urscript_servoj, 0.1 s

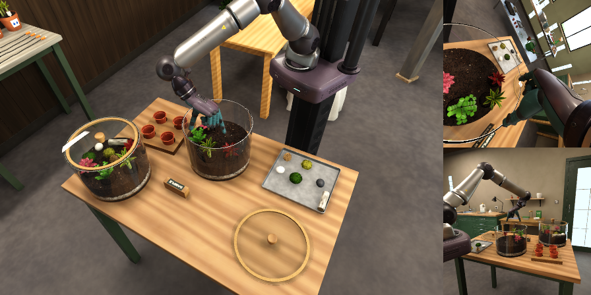R joints -8 47 -19 70 -134 -92 22, 579 76 238, 19 18 -97, -70 72 0, 71, tips 15 -12 123, 15 104 124, 6 44 74, -10 40 66, -21 39 60. Torso joints 785. Base. Camera 924 678 930, -36 -55 -75, -81 59 -4
servoj([-0.1340, 0.8234, -0.3353, 1.2161, -2.3431, -1.5974, 0.3895])
rq_move(68)
set_thumb([0.015, -0.012, 0.123])
set_index([0.015, 0.104, 0.124])
set_middle([0.006, 0.044, 0.074])
set_ring([-0.010, 0.040, 0.066])
set_little([-0.021, 0.039, 0.060])
set_torso([0.785])
set_base([0.000, 0.000, 0.0000])

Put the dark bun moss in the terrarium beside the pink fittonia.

servoj([-0.1843, 0.7393, -0.3546, 1.2962, -2.3110, -1.5776, 0.5373])
rq_move(124)
set_thumb([0.015, 0.005, 0.124])
set_index([0.015, 0.091, 0.126])
